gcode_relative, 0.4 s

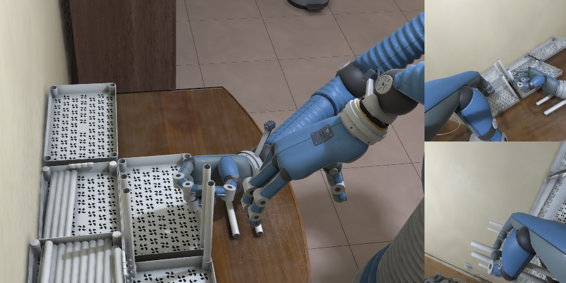R 811 100 890, 20 93 32, 98 -21 1, 0, tips 31 57 176, 33 91 178, 11 72 101, -19 68 90. L 646 221 992, 0 0 -100, -100 0 0, 154, tips 27 17 196, 37 -167 198, 7 -168 200, -22 -169 194. Camera 989 1123 1978, -13 -73 -67, -99 15 4

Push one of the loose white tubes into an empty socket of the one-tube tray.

T1 G91 G1 X-1.0 Y-1.9 Z3.6 A0.0 B0.0 C0.0 S10.7
T1 M100 (thumb) -0.1 -8.2 0.2
T1 M100 (index) -0.8 8.9 0.0
T1 M100 (middle) 0.0 -1.5 8.1
T1 M100 (ring) 0.0 -1.6 6.0
